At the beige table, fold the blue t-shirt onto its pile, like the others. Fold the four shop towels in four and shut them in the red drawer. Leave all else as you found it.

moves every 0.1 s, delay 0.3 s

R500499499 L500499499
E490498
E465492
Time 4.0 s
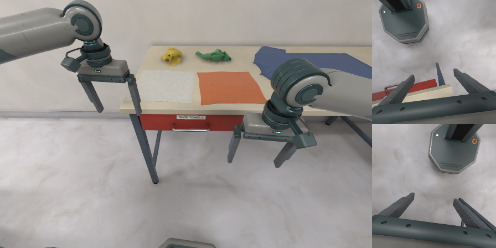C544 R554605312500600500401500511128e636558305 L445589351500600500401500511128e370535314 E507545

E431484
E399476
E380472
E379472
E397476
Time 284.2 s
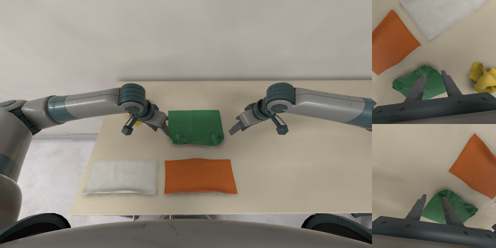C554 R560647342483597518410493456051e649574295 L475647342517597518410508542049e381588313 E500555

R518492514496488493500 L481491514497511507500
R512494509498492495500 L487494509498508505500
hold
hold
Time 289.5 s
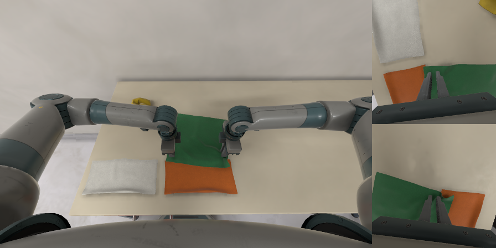C554 R547667323500600501500501400023e629585312 L487667322500600500499500600023e402594323 E500555

R501479521500500500510 L495479521500500500509
R501481529 L496481529
R501483536500500500506 L497483536500500500507
R501486539 L498486539
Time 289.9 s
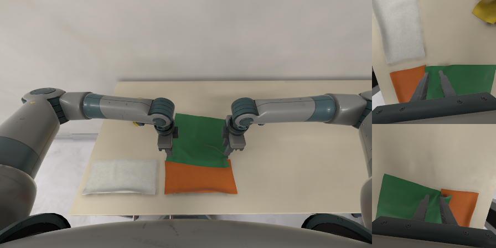C554 R548659325500600500501500400042e631580313 L485659324501600500499500600042e400589324 E500555

R500489539500500500503 L498489539500500500503
R500492534 L499492534
R500494527 L499495527
R500497517 L499497517
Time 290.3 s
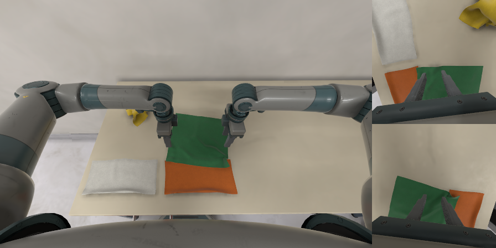C554 R548655335500600500501500400052e630575315 L484654335501600500499500600052e399584326 E500555

hold
hold
hold
hold
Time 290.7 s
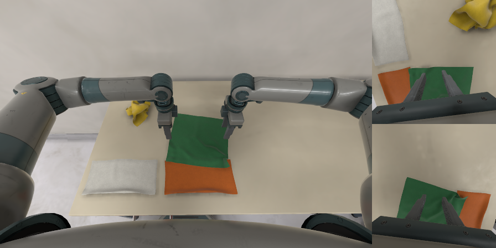C555 R548653343500600500500500400052e628573317 L484653343500600500499500600052e400581327 E500555

R500502496500502500500 L502503502500502500500
R501507493500504500500 L505508505500505500500
R502514489500507500500 L508515509500508501500
R503521487500509500500 L511521511501510501500
R503526487500509500500 L511526511501510500500
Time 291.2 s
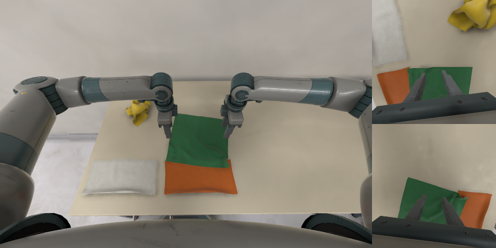C555 R548654344500600500500500400052e628574317 L484653344501600500500500600052e400581327 E500555

R503529489500509500500e501515494 L509529510501509500500
R502531491500507500500 L507531507500507500500
R502531494500505500500 L505531504500505500500
R501527496500503500500 L502528502
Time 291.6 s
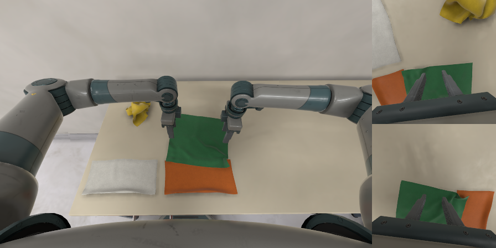C555 R549660340500600500491500400052e628577315 L487660347500600500510500600052e404584328 E500555

R501522498 L501522500501502500500
R500513498501501500500 L500514500
hold
hold
